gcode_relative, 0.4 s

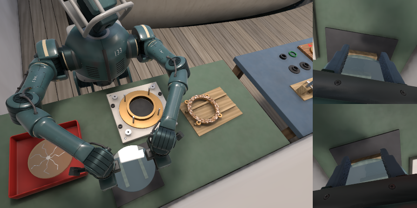R 583 -118 944, -1 3 -100, -100 3 2, 60. L 589 60 943, 1 -2 -100, 100 -3 1, 60. Base. Camera 740 -86 1652, -45 30 -84, 39 91 11

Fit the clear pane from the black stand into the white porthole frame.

T1 G91 G1 X-44.7 Y-5.1 Z18.9 A0.0 B0.1 C0.2 S59.8
T2 G91 G1 X-45.2 Y-5.4 Z18.3 A0.0 B0.0 C0.2 S60.2
